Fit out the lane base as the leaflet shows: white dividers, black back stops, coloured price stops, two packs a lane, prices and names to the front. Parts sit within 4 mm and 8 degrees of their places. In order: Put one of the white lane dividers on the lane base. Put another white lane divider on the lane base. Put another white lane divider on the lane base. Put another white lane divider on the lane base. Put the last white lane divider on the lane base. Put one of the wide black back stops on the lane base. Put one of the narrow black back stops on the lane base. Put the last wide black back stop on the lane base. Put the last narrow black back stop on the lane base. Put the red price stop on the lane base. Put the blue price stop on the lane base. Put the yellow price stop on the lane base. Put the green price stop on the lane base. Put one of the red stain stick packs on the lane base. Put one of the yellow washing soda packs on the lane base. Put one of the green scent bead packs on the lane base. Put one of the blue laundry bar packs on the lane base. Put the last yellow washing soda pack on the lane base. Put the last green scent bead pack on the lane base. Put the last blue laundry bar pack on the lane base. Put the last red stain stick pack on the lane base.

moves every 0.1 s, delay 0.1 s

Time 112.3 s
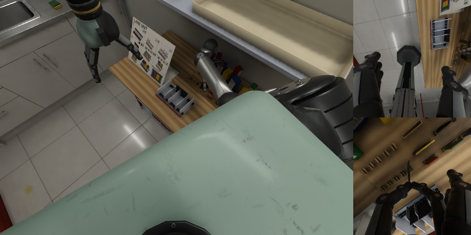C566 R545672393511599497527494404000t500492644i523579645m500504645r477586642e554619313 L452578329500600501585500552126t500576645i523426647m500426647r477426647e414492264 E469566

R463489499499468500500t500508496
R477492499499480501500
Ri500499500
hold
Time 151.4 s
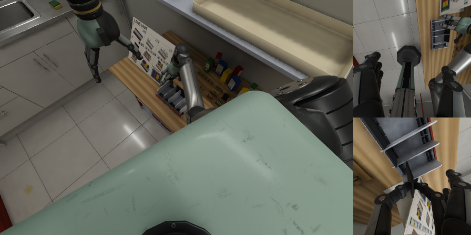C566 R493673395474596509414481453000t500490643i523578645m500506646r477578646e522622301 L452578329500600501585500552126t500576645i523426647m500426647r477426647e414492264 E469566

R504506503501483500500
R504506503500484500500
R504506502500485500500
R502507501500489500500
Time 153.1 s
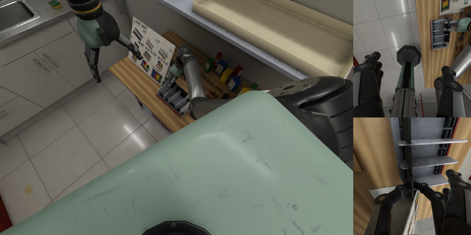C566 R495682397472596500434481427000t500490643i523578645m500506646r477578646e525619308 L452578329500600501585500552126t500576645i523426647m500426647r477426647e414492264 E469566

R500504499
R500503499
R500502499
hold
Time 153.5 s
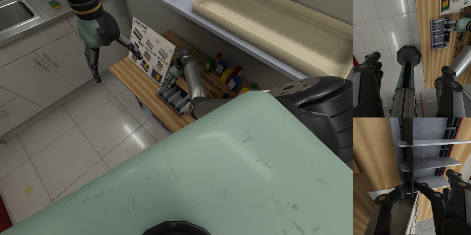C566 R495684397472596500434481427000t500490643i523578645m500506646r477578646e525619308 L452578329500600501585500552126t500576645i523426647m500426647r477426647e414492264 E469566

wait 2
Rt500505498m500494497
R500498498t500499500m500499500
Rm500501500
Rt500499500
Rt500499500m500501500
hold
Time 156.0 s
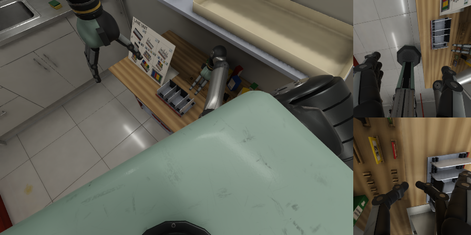C566 R550674382486599498427488433014t500483645i523599633m500515646r477598633e536627297 L452578329500600501585500552126t500576645i523426647m500426647r477426647e414492264 E469566

R552499484502502495500
R553500483500502496500r500504496
R552502483499503497500r500503497
R545503485497502498500
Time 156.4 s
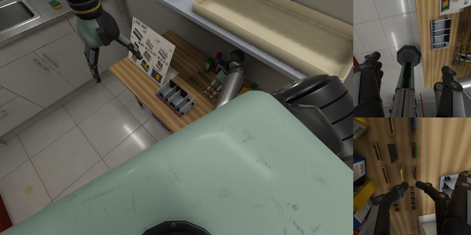C566 R573675376491600499424493435014t500483645i523599633m500515646r477601630e543629294 L452578329500600501585500552126t500576645i523426647m500426647r477426647e414492264 E469566

R538504487496501498500
R526504490496501499500
R515504493
R506502496499500500500
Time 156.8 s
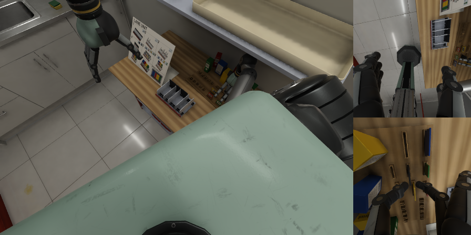C566 R585677371492600494423491437014t500483645i523599633m500515646r477602629e548629295 L452578329500600501585500552126t500576645i523426647m500426647r477426647e414492264 E469566

hold
hold
hold
R499505500
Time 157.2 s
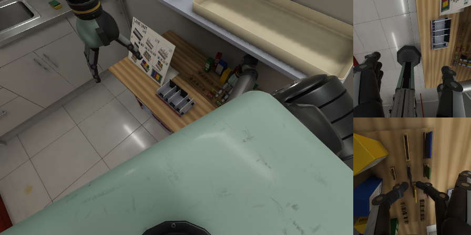C566 R586677371493600494423490437014t500483645i523599633m500515646r477602629e549629295 L452578329500600501585500552126t500576645i523426647m500426647r477426647e414492264 E469566

R499511500t500501500m500499500
R499513500t500505500m500495500
R499512500
R499508498t500505500m500495500
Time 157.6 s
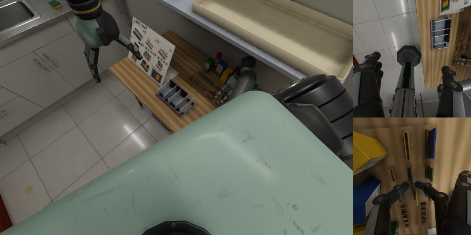C566 R585683372493600494423490436008t500486645i523599633m500512647r477602629e551629295 L452578329500600501585500552126t500576645i523426647m500426647r477426647e414492264 E469566

Rt500505500m500495500
Rt500505500m500495500
Rt500505500m500495500
Rt500502499m500496498
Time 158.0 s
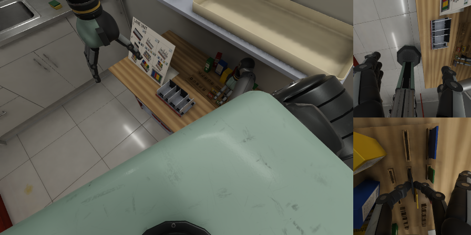C566 R585683372493600494423491437001t500490645i523599633m500509647r477602629e551629294 L452578329500600501585500552126t500576645i523426647m500426647r477426647e414492264 E469566

R500498499t500505497i500502498m500490495r500496503
R500493499t500509495i500498502m500484491r500494505
R499487499i500495504r500494505
R496483498502503499500t500510495i500494504m500484492r500494505
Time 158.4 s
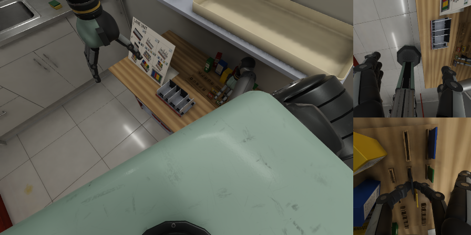C566 R585681372493600494423490437000t500491644i523596635m500507646r477597633e550629295 L452578329500600501585500552126t500576645i523426647m500426647r477426647e414492264 E469566

R493482497504507497500i500495504r500494505
R487483495508513496500i500495504r500493505
R481486492511519495500i500494504r500493504
R476487491513525495500i500498502r500493504
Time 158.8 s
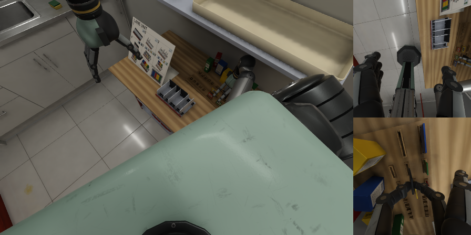C566 R580674370498600506412501452000t500491644i523589640m500507646r477589639e545631286 L452578329500600501585500552126t500576645i523426647m500426647r477426647e414492264 E469566

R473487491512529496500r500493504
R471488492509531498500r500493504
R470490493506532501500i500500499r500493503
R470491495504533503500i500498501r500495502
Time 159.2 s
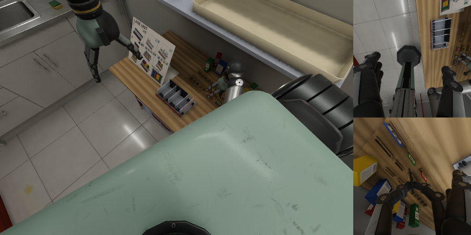C566 R568669368508598519400509496000t500491644i523588640m500507646r477581644e549634270 L452578329500600501585500552126t500576645i523426647m500426647r477426647e414492264 E469566

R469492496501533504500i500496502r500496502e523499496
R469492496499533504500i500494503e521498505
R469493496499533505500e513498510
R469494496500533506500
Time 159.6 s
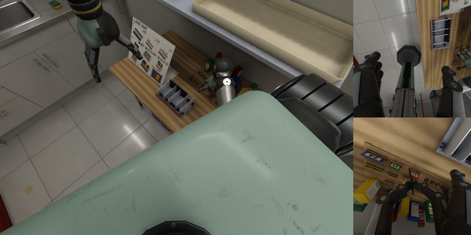C566 R554667367510598515411503545000t500491644i523582643m500507646r477578645e557633270 L452578329500600501585500552126t500576645i523426647m500426647r477426647e414492264 E469566

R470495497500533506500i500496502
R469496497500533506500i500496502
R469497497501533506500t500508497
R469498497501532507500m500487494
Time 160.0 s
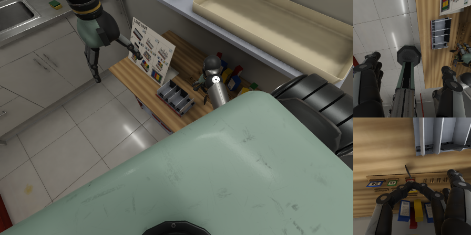C566 R541666366508599512443495582000t500492644i523579645m500505645r477577646e559633275 L452578329500600501585500552126t500576645i523426647m500426647r477426647e414492264 E469566

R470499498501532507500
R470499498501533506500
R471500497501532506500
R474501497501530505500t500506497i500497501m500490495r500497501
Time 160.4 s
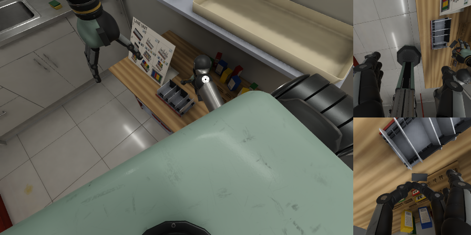C566 R528666365504599511488490599000t500492644i523578645m500505645r477577646e558632279 L452578329500600501585500552126t500576645i523426647m500426647r477426647e414492264 E469566

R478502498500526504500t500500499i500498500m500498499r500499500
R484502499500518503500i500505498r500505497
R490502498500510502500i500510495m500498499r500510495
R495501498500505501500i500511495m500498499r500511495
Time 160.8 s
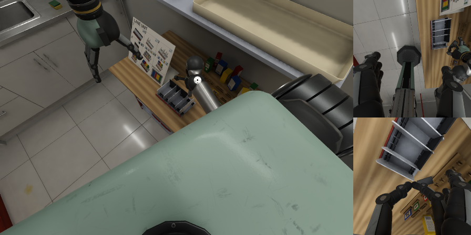C566 R521667365502599510517490598000t500491644i523581644m500506646r477580644e557632281 L452578329500600501585500552126t500576645i523426647m500426647r477426647e414492264 E469566

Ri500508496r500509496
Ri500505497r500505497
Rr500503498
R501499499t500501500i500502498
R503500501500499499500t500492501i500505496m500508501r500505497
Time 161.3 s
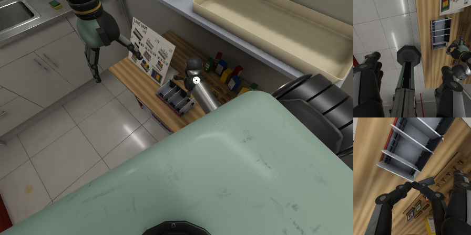C566 R521667365502599510518490598000t500491644i523589639m500506646r477589639e557632281 L452578329500600501585500552126t500576645i523426647m500426647r477426647e414492264 E469566

R507502503500497499500t500475502i500510493m500526502r500509493
R513507506499495498500t500465501i500510492m500537501r500511491
R518514509499493497500t500469500i500509493m500531500r500509493
R524520513501491496500t500481499
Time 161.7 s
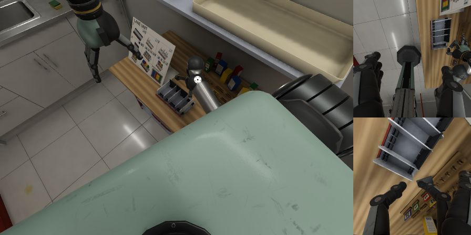C566 R525670368504600509513491599048t500468646i523598632m500533648r477599632e556632282 L452578329500600501585500552126t500576645i523426647m500426647r477426647e414492264 E469566

R528524516502490496500
R529526516501489495500
R528526516501489495500
R524523513501490496500
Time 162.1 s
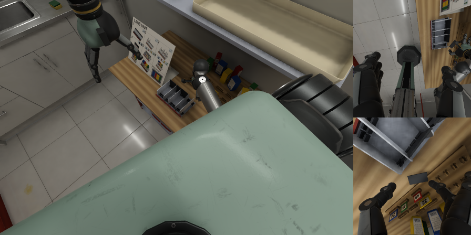C566 R537681375509599510497490599072t500455645i523603629m500544647r477603629e555632282 L452578329500600501585500552126t500576645i523426647m500426647r477426647e414492264 E469566

R518518509501493497500
R511513505501496498500
R505509502
R502505499500499500500
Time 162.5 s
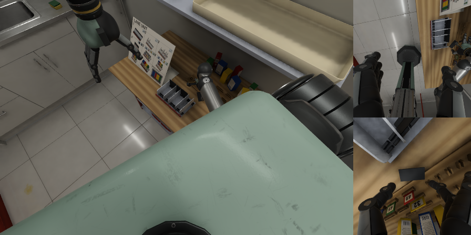C566 R544689379511599512487490599073t500454645i523603629m500544647r477603629e555632283 L452578329500600501585500552126t500576645i523426647m500426647r477426647e414492264 E469566

R500500499
hold
hold
R500503499
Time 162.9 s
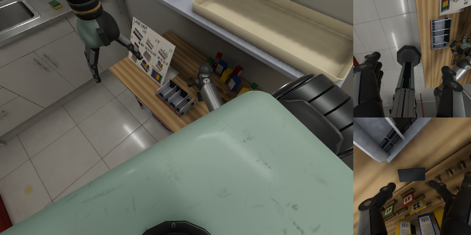C566 R545690379511599512487490599073t500454645i523603629m500544647r477603629e554632283 L452578329500600501585500552126t500576645i523426647m500426647r477426647e414492264 E469566

R499508499
R499512499
R499513499
R499513499
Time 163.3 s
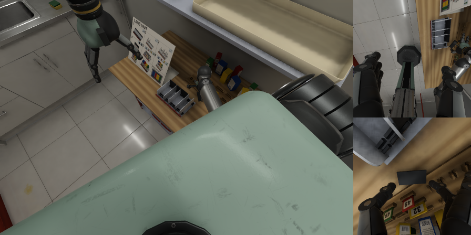C566 R544695379511599512487490599073t500454645i523603629m500544647r477603629e553632283 L452578329500600501585500552126t500576645i523426647m500426647r477426647e414492264 E469566

R499510499
R500505498
hold
hold
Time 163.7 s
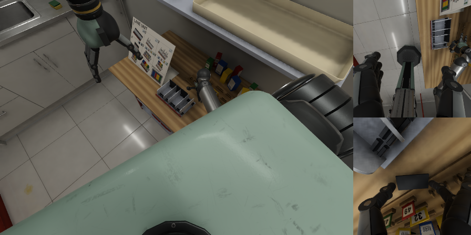C566 R544698379511599512487490599073t500454645i523603629m500544647r477603629e552632283 L452578329500600501585500552126t500576645i523426647m500426647r477426647e414492264 E469566

hold
hold
R499500499
hold
R500500499
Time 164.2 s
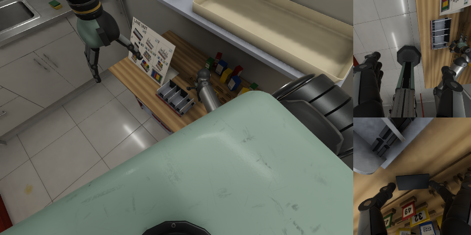C566 R544698379511599512487490599073t500454645i523603629m500544647r477603629e552632283 L452578329500600501585500552126t500576645i523426647m500426647r477426647e414492264 E469566

R500500498
R500500498
R500500499t500504500m500497500
Rt500505500m500495500
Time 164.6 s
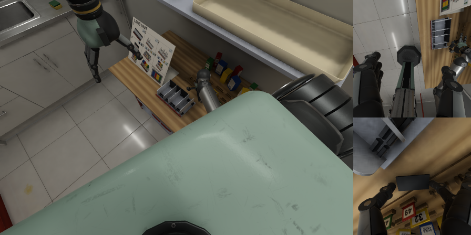C566 R544699379511599512487490599072t500455645i523603629m500544647r477603629e552632283 L452578329500600501585500552126t500576645i523426647m500426647r477426647e414492264 E469566

Rt500505500m500500499
Rt500505500m500501500
Rt500502500m500495500
R499500498t500505500i500496503m500489500r500498502
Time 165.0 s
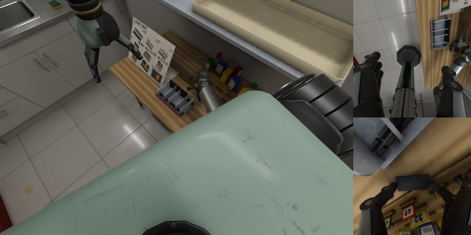C566 R544699379511599512487490599067t500459645i523603629m500544646r477603629e552632283 L452578329500600501585500552126t500576645i523426647m500426647r477426647e414492264 E469566

Ri500494505r500496504
Rt500506499i500494505m500490499r500495504
R500501498t500506499i500494505m500491499r500496504
Rt500507499i500494505m500490499r500496503
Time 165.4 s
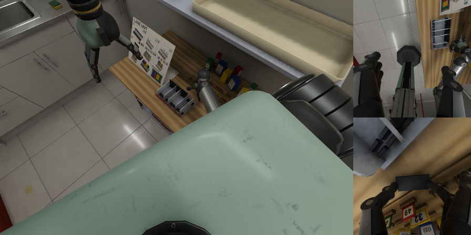C566 R544698379511599512487489599060t500461645i523596634m500539646r477598633e552632283 L452578329500600501585500552126t500576645i523426647m500426647r477426647e414492264 E469566

Ri500494504m500489499r500495504
Rt500507499m500487498r500496503
Rt500507499i500497502m500486498r500499501
Rt500506500i500495503m500486498r500499500
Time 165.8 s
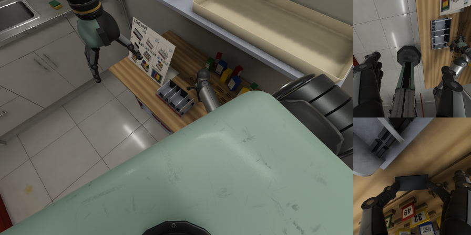C566 R544698380511599512487489599054t500465644i523590639m500536646r477592638e552632283 L452578329500600501585500552126t500576645i523426647m500426647r477426647e414492264 E469566

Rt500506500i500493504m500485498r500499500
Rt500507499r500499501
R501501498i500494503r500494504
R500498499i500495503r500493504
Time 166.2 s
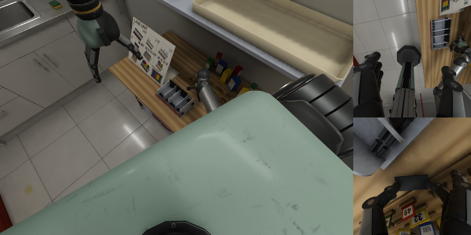C566 R544698380511599512487490599053t500466644i523583642m500536647r477590639e552632284 L452578329500600501585500552126t500576645i523426647m500426647r477426647e414492264 E469566

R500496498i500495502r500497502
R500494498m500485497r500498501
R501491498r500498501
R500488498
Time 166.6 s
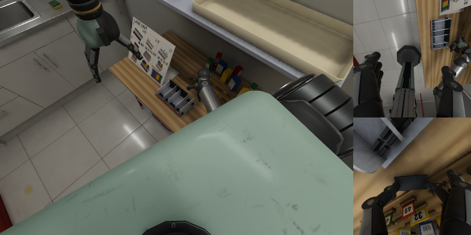C566 R544696379511599512487490599053t500465644i523578645m500535647r477585642e553632283 L452578329500600501585500552126t500576645i523426647m500426647r477426647e414492264 E469566

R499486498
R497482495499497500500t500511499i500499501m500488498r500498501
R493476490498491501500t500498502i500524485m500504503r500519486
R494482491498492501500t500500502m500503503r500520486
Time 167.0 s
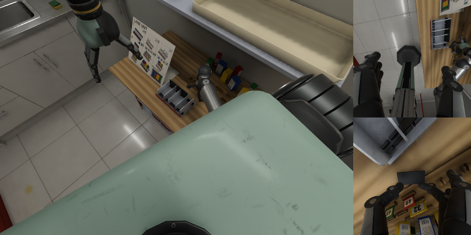C566 R543689377510599511480491598027t500474643i523583643m500519644r477586641e554632281 L452578329500600501585500552126t500576645i523426647m500426647r477426647e414492264 E469566

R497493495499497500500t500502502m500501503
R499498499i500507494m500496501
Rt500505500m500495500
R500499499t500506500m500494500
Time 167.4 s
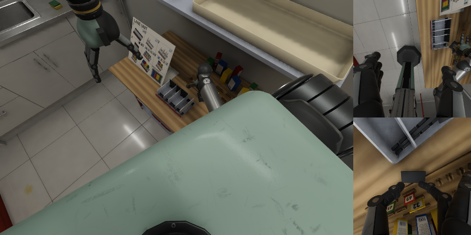C566 R542687376510599511478492597026t500476645i523602630m500520647r477603629e554632281 L452578329500600501585500552126t500576645i523426647m500426647r477426647e414492264 E469566

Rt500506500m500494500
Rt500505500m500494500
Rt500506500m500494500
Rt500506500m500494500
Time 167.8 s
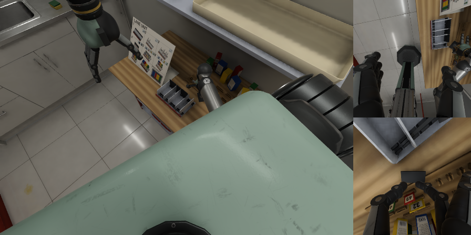C566 R542687376510599510478492597014t500482645i523601630m500513647r477603629e554632281 L452578329500600501585500552126t500576645i523426647m500426647r477426647e414492264 E469566

Rt500506500m500494500
Rt500506500m500494500
Rt500501500m500502500
R500500499500494501500t500496500m500508500
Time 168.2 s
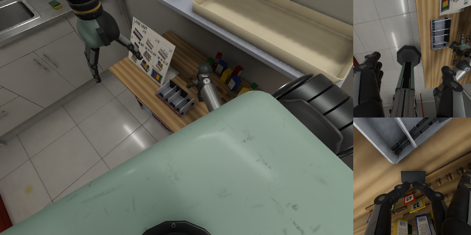C566 R542687376510599510478492597002t500488645i523601630m500507647r477603629e554632281 L452578329500600501585500552126t500576645i523426647m500426647r477426647e414492264 E469566

R501501500499487501500t500492500m500512500
R502501501498484501500t500489500m500512500
R503501502497484502500t500488500m500512500
R503502501498484502500t500488500m500512500
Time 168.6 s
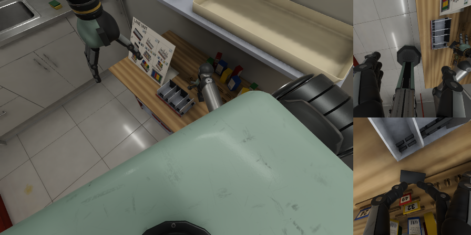C566 R543688377506599509458494591026t500478645i523601630m500521647r477603629e551632282 L452578329500600501585500552126t500576645i523426647m500426647r477426647e414492264 E469566

R502502501498483502500t500488500m500512500
R502502501498483501500t500487500m500512500
R502501501498483501500t500487500m500512500
R502501501498484502500t500487500m500512500
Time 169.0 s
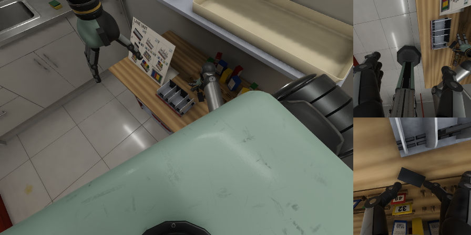C566 R544689378502600506436496577053t500464645i523601630m500535647r477603629e548632283 L452578329500600501585500552126t500576645i523426647m500426647r477426647e414492264 E469566

R503501501497484502500
R503501501498484501500
R502502502498484501500
R501505500498489501500
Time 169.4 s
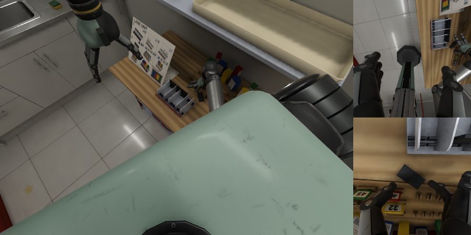C566 R545691379498600502420497559070t500456645i523601630m500543647r477603629e545631286 L452578329500600501585500552126t500576645i523426647m500426647r477426647e414492264 E469566

R501508500
R500511499
R500512498
R500510498
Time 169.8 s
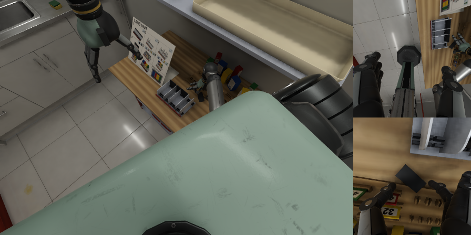C566 R545696379498600501417498556070t500455645i523601630m500543647r477603629e546631287 L452578329500600501585500552126t500576645i523426647m500426647r477426647e414492264 E469566

R500509498
R497506499
R495503498501502500500
R493500498501504500500
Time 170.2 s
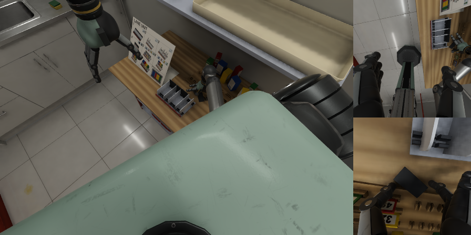C566 R544699379498600501418497558070t500455645i523601630m500543647r477603629e546631287 L452578329500600501585500552126t500576645i523426647m500426647r477426647e414492264 E469566

R491500497500506500500
R490499498500507500500
R490499498500508500500
R490499500500509500500
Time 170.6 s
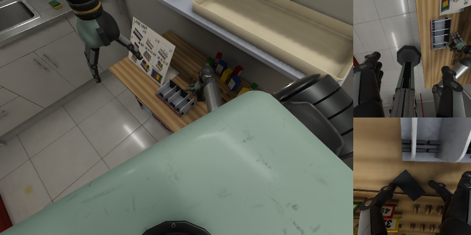C566 R541699378498600502425497566070t500455645i523601630m500543647r477603629e545631287 L452578329500600501585500552126t500576645i523426647m500426647r477426647e414492264 E469566

R490499501500509500500
R490498501500508500500
R491498501500506500500
R494499501
